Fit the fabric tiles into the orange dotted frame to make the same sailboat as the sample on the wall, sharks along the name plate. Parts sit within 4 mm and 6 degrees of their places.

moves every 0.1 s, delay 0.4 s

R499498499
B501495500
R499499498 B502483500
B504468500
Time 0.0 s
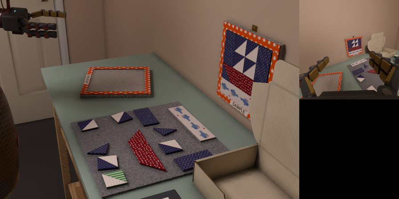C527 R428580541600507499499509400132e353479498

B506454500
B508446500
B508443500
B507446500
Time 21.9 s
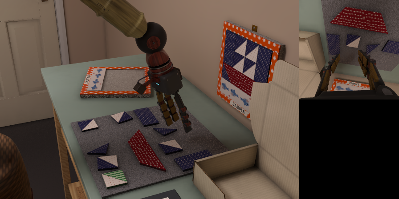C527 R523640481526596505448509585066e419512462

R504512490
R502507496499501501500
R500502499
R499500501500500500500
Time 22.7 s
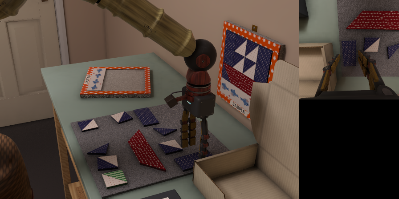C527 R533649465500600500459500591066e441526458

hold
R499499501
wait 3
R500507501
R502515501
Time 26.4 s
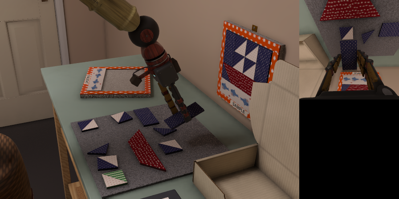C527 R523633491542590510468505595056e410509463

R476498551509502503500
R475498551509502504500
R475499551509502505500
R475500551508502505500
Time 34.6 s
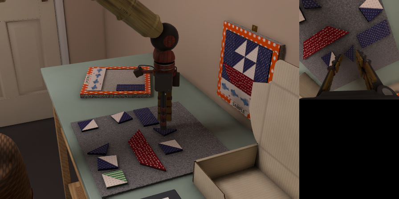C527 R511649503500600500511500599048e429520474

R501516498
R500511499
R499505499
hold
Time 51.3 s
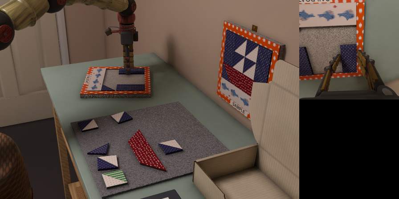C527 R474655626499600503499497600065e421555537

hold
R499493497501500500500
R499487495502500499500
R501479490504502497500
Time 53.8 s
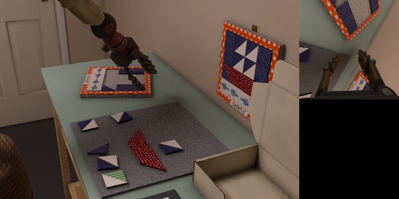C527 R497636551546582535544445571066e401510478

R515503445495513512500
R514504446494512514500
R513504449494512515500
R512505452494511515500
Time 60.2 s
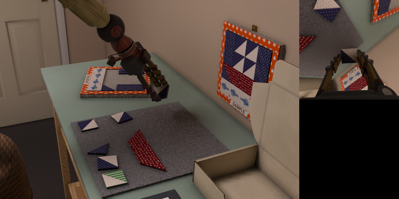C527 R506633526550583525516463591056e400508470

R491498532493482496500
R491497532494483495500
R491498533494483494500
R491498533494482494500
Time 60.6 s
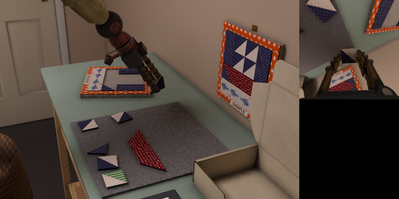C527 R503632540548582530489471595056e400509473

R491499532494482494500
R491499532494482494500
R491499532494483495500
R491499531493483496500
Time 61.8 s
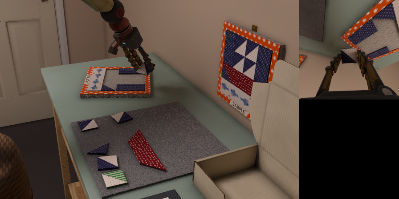C527 R493634581535587535423505563056e406515491

R493505524489485504500
R493506523489485504500
R493508523489486504500
R493509522488486505500
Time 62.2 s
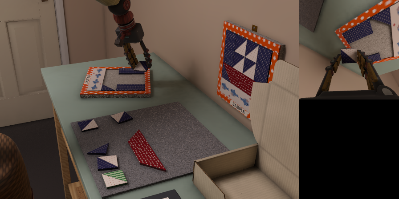C527 R490636592524593527410511542056e411520501

R494512521489487505500
R495514519490488505500
R496517515492490505500
R496518510494492504500
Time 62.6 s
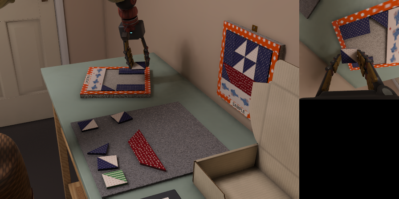C527 R487639602513598515403510520057e416529513

R497516505496495503500
R498510502
R499504500
hold
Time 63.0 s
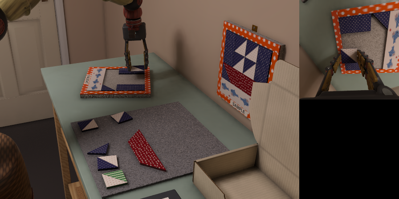C527 R486645610505600503400505504057e422542526

hold
hold
hold
hold
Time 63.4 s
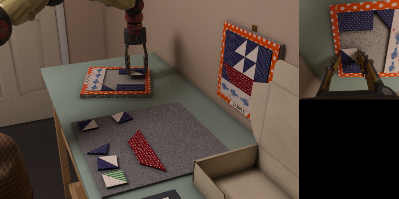C527 R485651612502600499400502499057e424548529

hold
R499497497
hold
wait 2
R500502500
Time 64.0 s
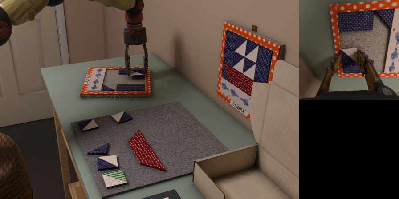C527 R485651612502600499400502499057e424548529

R500505500
R499507499501500500500
R499505499
R500502499
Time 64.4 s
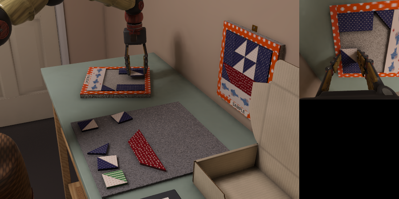C527 R485651611502600499400502499057e424548529

R501500500
R501500500
R500499500500500499510
R499499499500500499506
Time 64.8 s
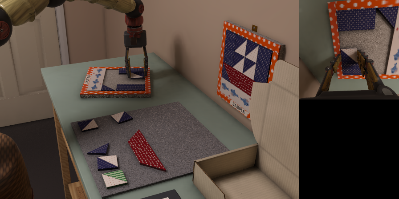C527 R485654612502600500400502499057e424549530

hold
hold
hold
hold
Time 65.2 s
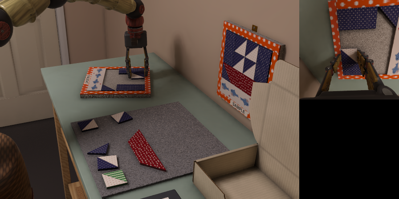C527 R486654612503600500400503499057e425550530

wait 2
R499492498
R499486497501499499500
R498478493504499497500
R495475488507499495500
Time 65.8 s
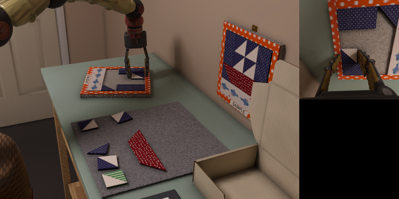C527 R485655612503600500400503499063e425550530

R492474481511498493500
R490476476513496491500
R488480472514496490500
R487483470514496489500
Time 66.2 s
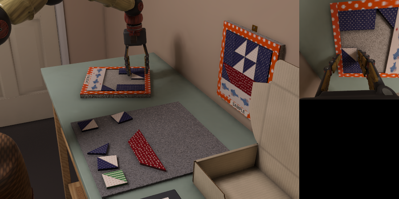C527 R485651611505600502400505498063e423546528

R486487466513496488500
R485489463512496487503
R483491458511495487500
R481492454509495488500
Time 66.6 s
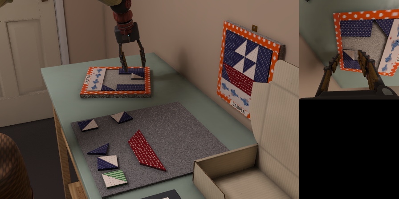C527 R482641603516596521402518496063e413527512

R480494450503495491500
R479496449498496495500
R479498449495496497500
R480499449494496498500
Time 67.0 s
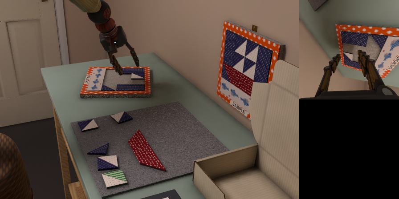C527 R476637587532586539407536495063e401514493

R480500448493496498500
R480500448493496499500
R480502448490495502500
R481503450486495506500
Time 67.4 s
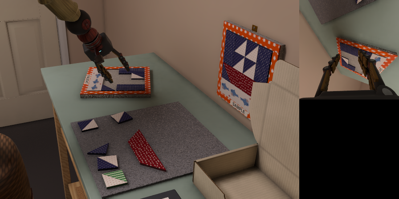C527 R468636567538582543412546490066e390508478

R483505454484496509500
R485506458483497511500
R486507462484497513500
R487508465485497513500
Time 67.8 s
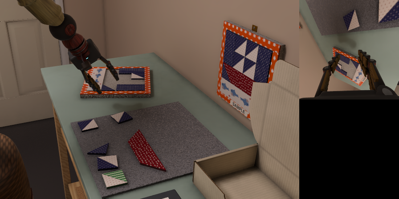C527 R459636545536586537413546479066e380504466

R488510468486497513500
R489512472488497512500
R491515478490498511500
R494517484493499508500
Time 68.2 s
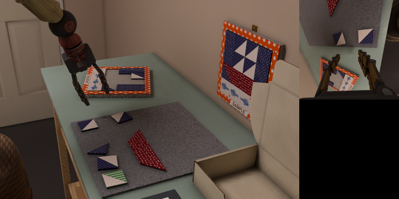C527 R453639529524595521410530467066e378502463

R497514491496499505500
R498509495
hold
hold
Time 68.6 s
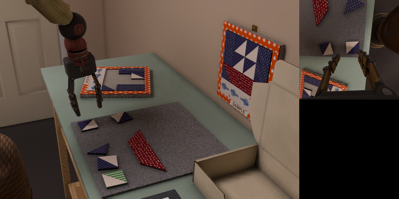C527 R447645516504600504409506459066e384503466

hold
hold
hold
hold
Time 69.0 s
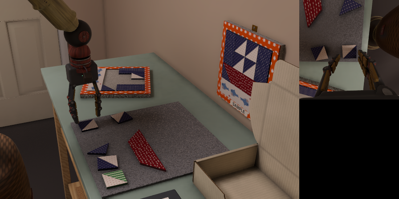C527 R447650514500600500409500458066e388504469

R500502496500501500500
R501506492
R501509493500501500500
R500509496
R499509499
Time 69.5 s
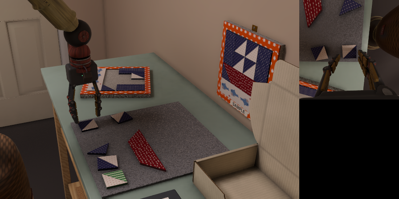C527 R447650514500600500409500458066e389504469

R500507499
R500504499
R500501499
hold
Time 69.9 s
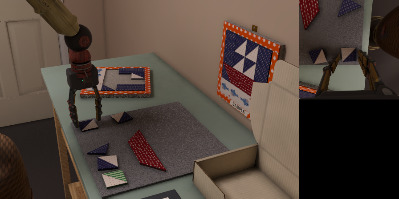C527 R447653512500600500409500459066e391505470

hold
R499499499500500500484
hold
hold
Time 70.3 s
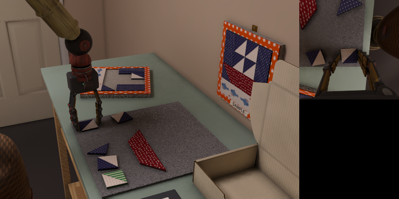C527 R447656512500600500409500459066e392506471

hold
hold
hold
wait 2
R499498498500500500493
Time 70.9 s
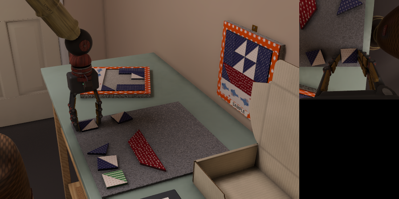C527 R447656512500600500409500459064e392506471

hold
R500497499500500500490
R500493500
R500487500501501499500
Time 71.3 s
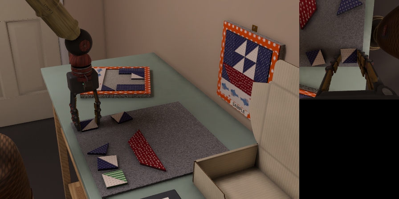C527 R447656512500600500409500459056e392506471

R500477503502503497500
R502470508504505495500
R504469515507508493500
R505473519509511492500
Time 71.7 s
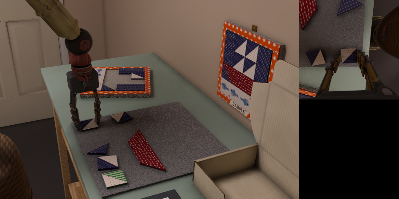C527 R447655512500600500409500459056e392506471

R506477522511513491500
R506480524512513491500
R506484525513513492500
R506486525514513494500
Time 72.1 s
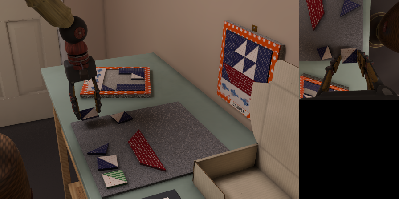C527 R448645516507600505406508467056e383503465

R506489526515514495500
R506490527515514496500
R506492527515514497500
R506492528515514499500e506501507
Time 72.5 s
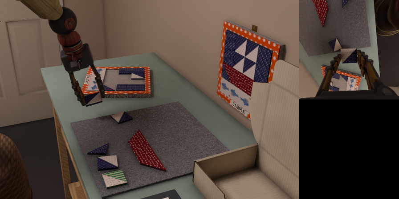C527 R451637526522596518404524488056e376501461

R506494529514514501500e510501511
R507495531513514503500e512502514
R507497532512515506500e514505517
R507496533511515508500e515505519
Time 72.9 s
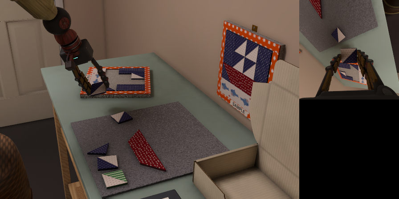C527 R454634538532589531405530513056e375502460

R507497533510515508500e516505521
R507497533509515508500e516505522
R507498532510515509500e516506522
R507498533510515509500
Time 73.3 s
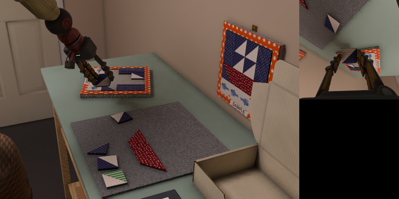C527 R457632551537584539410521538056e379503466

R507498533510515509500
R507499533509515509500
R507500531506515510500
R506501530503515512500
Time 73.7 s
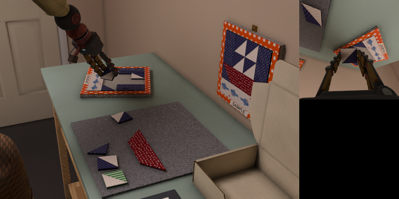C527 R460632565535584542420504559056e385505474

R506501529501515513500
R506502528499514513507
R506502526497514513500
R506503524495514513500
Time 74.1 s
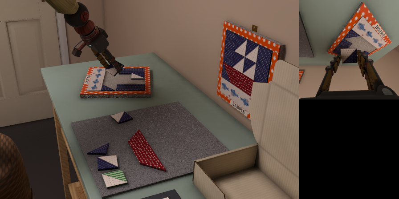C527 R464633579533584543436487575056e391508483

R506505524495514513500
R506507524495513513500
R505509523494513513500
R505511522494513513500
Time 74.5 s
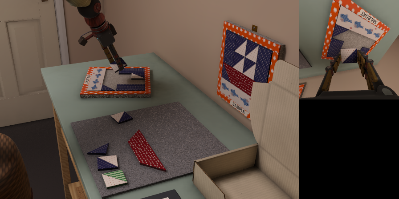C527 R466634591525590535457478587056e398512495

R504514520494512512500
R504516517494510510500
R503518512494507507500
R501519507495505505500
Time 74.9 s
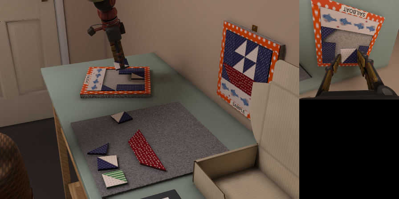C527 R469638602513597522479481596057e407521509

R500514503498503503500
R500508500
hold
hold
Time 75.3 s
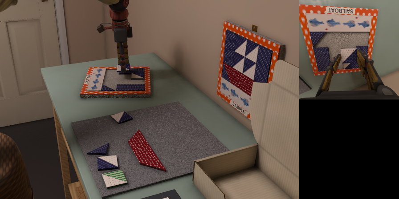C527 R471645610501599511496489599057e415533521

hold
R499499500499501500500
hold
R499498499
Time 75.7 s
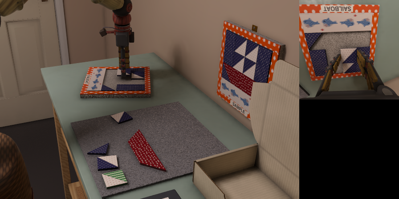C527 R471650611498600509499491600057e417537524

hold
R500501498501499499500
R500506498
R500507498
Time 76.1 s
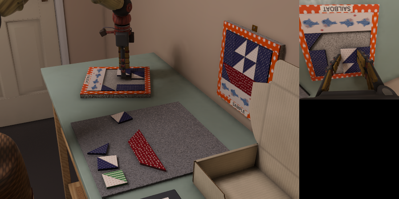C527 R471650611498600508500492600057e417538524

R500506499
R501503499
R501501500
R501499500500500500500
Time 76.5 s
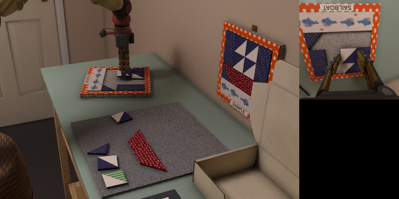C527 R471651611499600508499492600057e417538524

R500499500500500500510
R499498499500500500506
hold
hold
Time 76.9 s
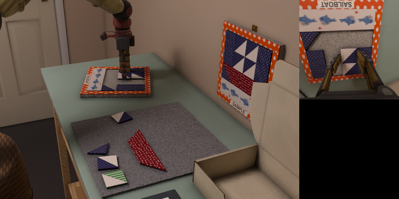C527 R471654611499600509499491600057e418539525

hold
hold
hold
hold
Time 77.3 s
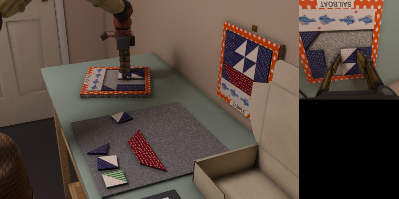C527 R472654611499600508499492600058e418540525

hold
hold
R500493498
R500486496501501499500
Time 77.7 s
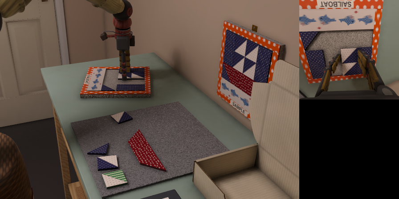C527 R472654611499600508499492600063e418540525

R499478489504503497500
R498475481507505495500
R498474470509507493500
R499477462510510491500
R499481457511512490500
R499485455512513490500
